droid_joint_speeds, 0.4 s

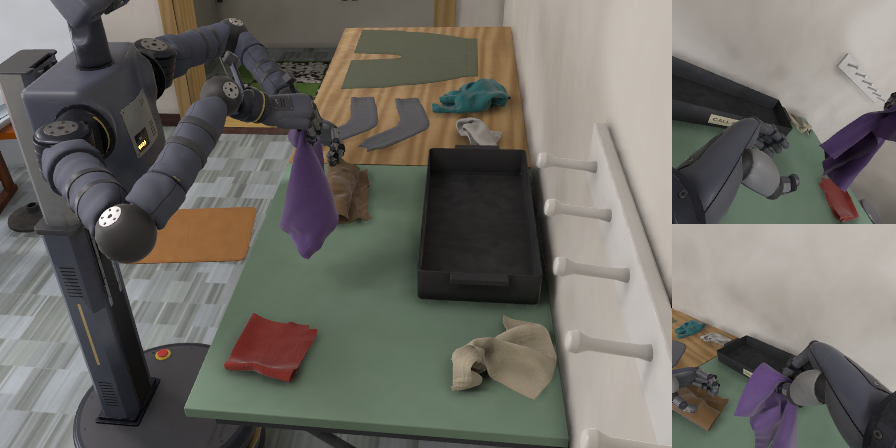R joints 86 51 -63 125 66 -62 74, 506 -62 382, 13 54 -83, 95 17 26, 0, tips 15 43 124, 22 53 126, 2 49 126, -13 47 121, -27 49 109. L joints 72 73 -96 121 50 2 101, 482 130 219, -1 -95 -32, -100 1 0, 42, tips 15 -18 125, 21 -75 126, 4 -75 126, -13 -75 122, -27 -77 109. Torso joints 704. Base. Camera 801 -1345 1019, -16 82 -55, 99 15 -6

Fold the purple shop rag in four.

[0.00, 0.00, 0.00, 0.00, 0.00, 0.00, 0.00, 1.00, 0.000, 0.000, 0.000, 0.000, 0.000, 0.000, 0.000, 0.000, 0.000, 0.000, 0.000, 0.000, 0.000, 0.000, 0.000, 0.84, -0.19, -0.89, -0.18, -0.28, 0.32, 0.45, 0.57, 0.000, 0.000, 0.000, 0.000, 0.000, 0.000, 0.000, 0.000, 0.000, 0.000, 0.000, 0.000, 0.000, 0.000, 0.000, 0.000, 0.000, 0.000, 0.000]
